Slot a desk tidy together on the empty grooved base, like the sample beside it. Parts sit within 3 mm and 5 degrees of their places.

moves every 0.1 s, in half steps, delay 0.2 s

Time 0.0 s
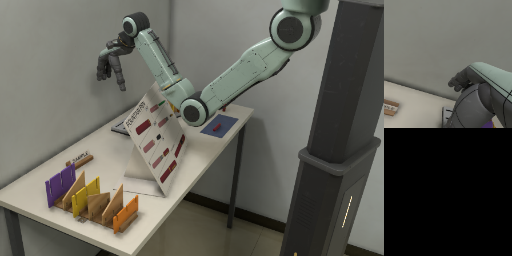C525 R432621595500600500429500571115t519487648i527625649m505626650r484626645e512623548

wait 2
Ri501500500m501500500r500488501
Ri502500500m502500500r500451492
Ri503500500m502500500r502430465
Rm502500500r503442438
Rr503475446
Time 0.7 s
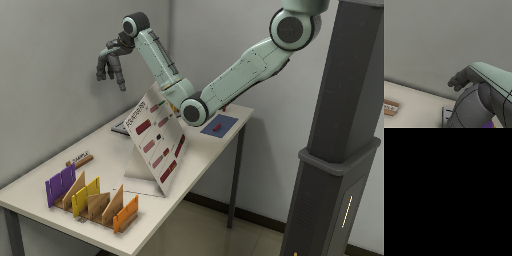C525 R432621595500600500429500571115t519487648i529625649m507626650r483574634e512623548

Rr501496472
Rr500500492
Rr500500498
R500496500
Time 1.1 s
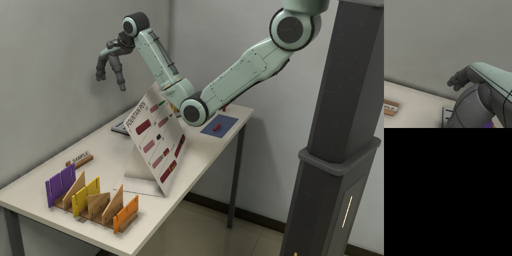C525 R432621595500600500429500571115t519487647i530625649m508626650r487548581e512623548

R500486500e500486500
R500472500e502472500
R500462500e500462500
R502454500e496458501
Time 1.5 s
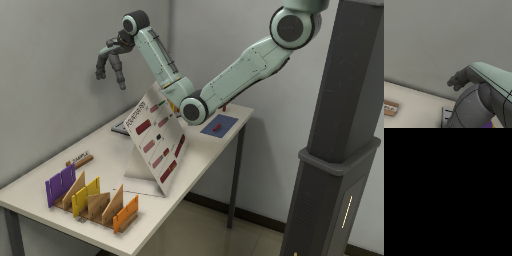C525 R431616595500600500429500571115t519487647i530625649m508626650r486549580e512620548

R500450500e495456503
R500454500e496458501
R500464500e502462500
R500462500e502460500
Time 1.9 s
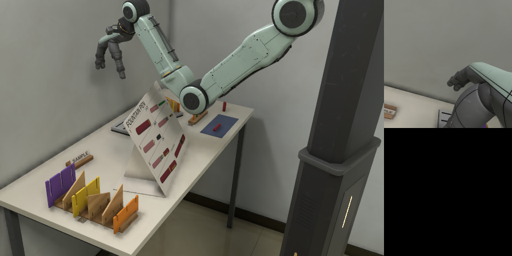C525 R432607595500600500429500571115t519487647i530625649m508626650r486549580e511610549

R500460500e500460500
R502462500e502462500
R500462500e502460500
R500458500e500458500
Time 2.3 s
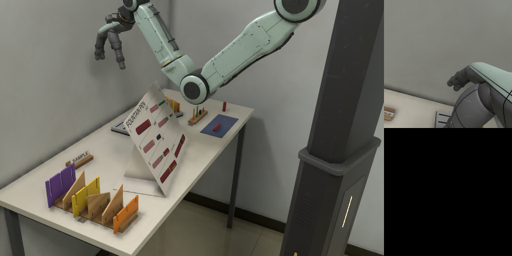C525 R432598595500600500429500571115t519487647i530625649m508626650r486549580e511601549

R500460500e500460500
R500462500e500462500
R500462500e500462500
R500466500e502464500
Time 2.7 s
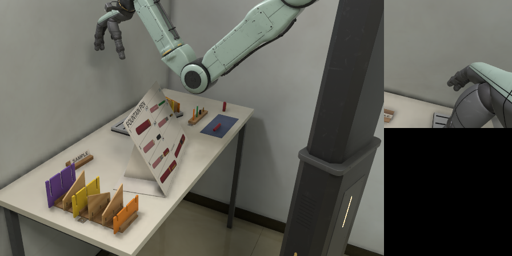C525 R432590595500600500429500571115t519487647i530625649m508626650r486549580e511592549

R500476500e507470496
hold
hold
hold
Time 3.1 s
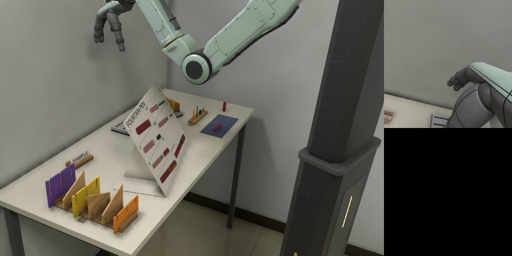C525 R432584595500600500429500570115t519487647i530625649m508626650r486549580e512586548

hold
hold
R510506483500498500500t500502501i500496501m500498500
R519514462t500505501i500492501m500495500
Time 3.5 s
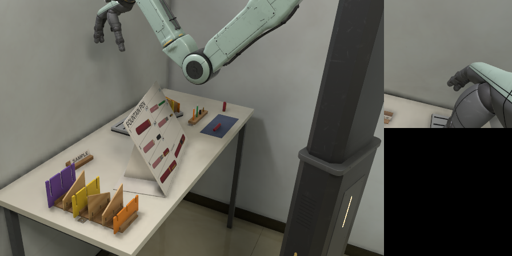C525 R431585595500600500429500571115t519487647i530625649m508626650r486549580e512587548

R527522444500496500500t500508501i500490500m500492500
R534528430500494500500t500510501i500490500m500490500
R539534418500494500500t500509501i500491500m500489500
R541536416500494500500t500506500i500490500m500489500
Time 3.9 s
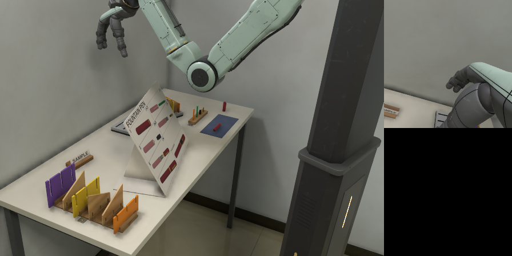C525 R437589583499600500427499568102t520494648i530613650m508617650r486549580e518593541

R542536413500492500500t500504499i500490500m500490500
R542538413500492500500t500503498i500489500m500490500
R542538413500494498500t500507499i500489500m500489500
R542536411498494499500t500509500i500489500m500489500
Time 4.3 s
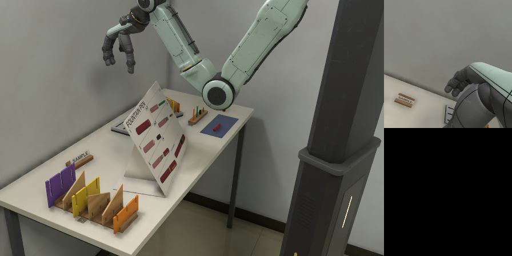C525 R446597564498600501423498564080t520503649i530600650m508603650r486549580e531602530

R542538411498492500500t500510500i500490500m500489500
R542538413500492500500t500511500i500490500m500489500
R544538413500494498500t500511500i500489500m500489500
R542536413498492499500t500511500i500489500m500490500
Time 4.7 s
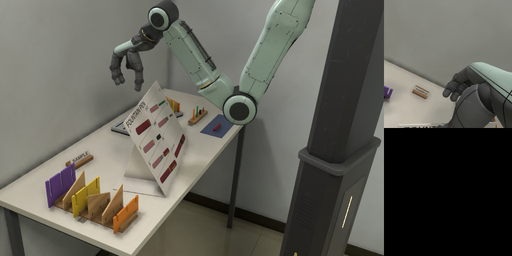C525 R456606545498600501420498560054t520515649i530586650m508589650r486549580e546608521

R542536413498492500500t500511500i500494500m500490500
R542538413500494500500t500511500i500496500m500495500
R542538413500492500500t500511500m500496500
R542536413498492500500t500502499i500497499m500498499
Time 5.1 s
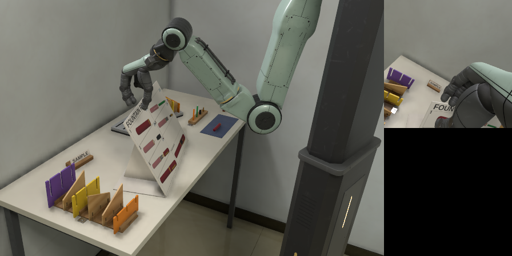C525 R466614525498600502417497556029t520528649i530576650m508577650r486549580e562611517

R542536413498492499500t501511497i499493498m500492498r500500498
R542538411498492499500t500502500i501500500m500499500r500499500
R540538414498494500500t499502501i501502501r500500501
R540538414498494500500t499498501i500502501m500502501r500500501
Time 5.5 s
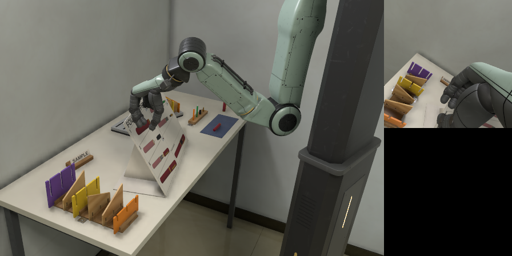C525 R475622506497600502414497551014t520538647i530571649m508571649r486548579e573611518

R542538413498492499500t501510497i499495498m500496498r500501498
R542538411500492498500t500501500i500501500m500501500r500500499
R542538411500494498500r500500501
R542538411498494499500r500500501
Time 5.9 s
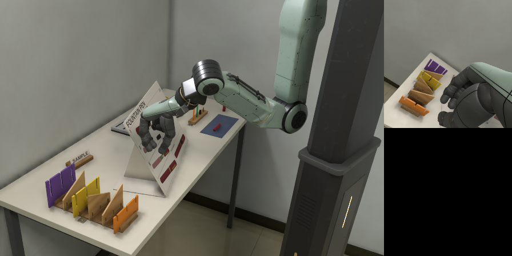C525 R484630486497600502412496547011t520542647i530571649m508572649r486549578e577611522

R542538411498492499500
R542538411498492499500
R542536411498492500500
R540536412500492498500
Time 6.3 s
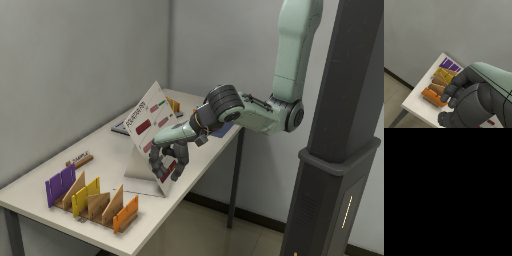C525 R494639467496600502409496542018t520538649i531575650m508575650r486549580e574611522

R537534417500494498500
R534532423498494499500
R528526439
R520518456500496498500
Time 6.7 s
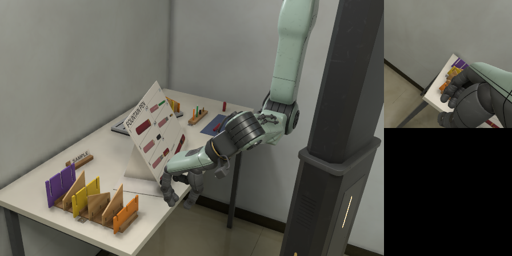C525 R503646449495600502407495537018t520537649i531575650m508575650r486549580e570611516

R511508477
hold
R500500500498500499500
R500500500
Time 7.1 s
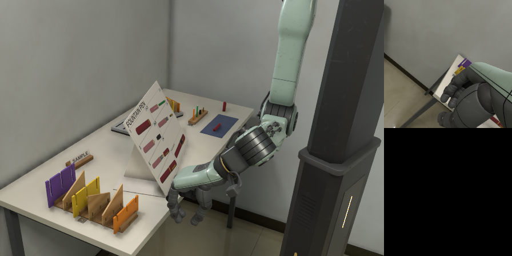C525 R506649443496600502407495536018t520537649i531575650m508575650r486549580e569611513

hold
B506500499
B516500497
B528500495
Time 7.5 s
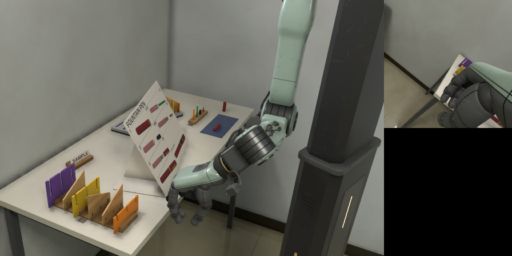C525 R505649443496600502407496536018t520537649i531575650m508575650r486549580e569611514

B537500493
B545500492
B551500491
B555499490
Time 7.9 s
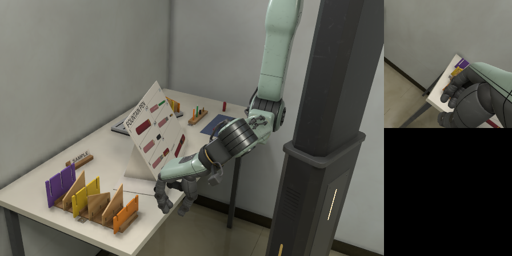C525 R493649456496600502407496538018t520537649i531575650m508575650r486549580e558611525

B556499489
B555499492
B551500493
B545500493
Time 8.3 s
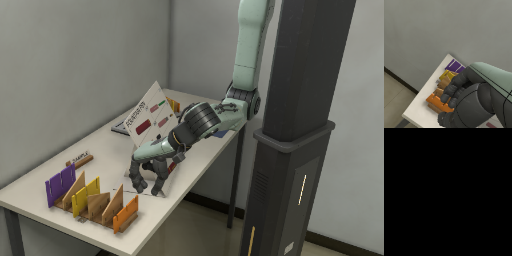C525 R474649476496600502409496540018t520537649i531575650m508575650r486549580e541611543

B538500493
B528500494
B517500497
hold
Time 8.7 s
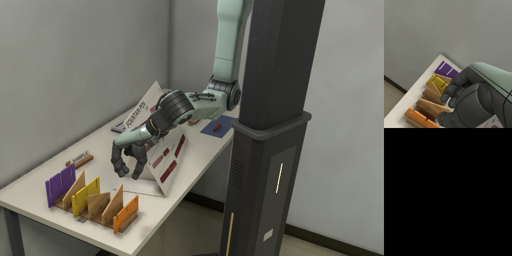C525 R461649491497600501409496542018t520537649i531575650m508575650r486549580e530611556

hold
R503502497 B500500500
R502518500
R499538502
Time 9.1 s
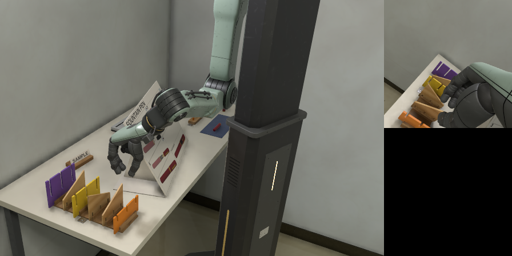C525 R461649492496600502410496542018t520537649i531575650m508575650r486549580e529611558

R499558502
R500570500
R501570498
R501560498
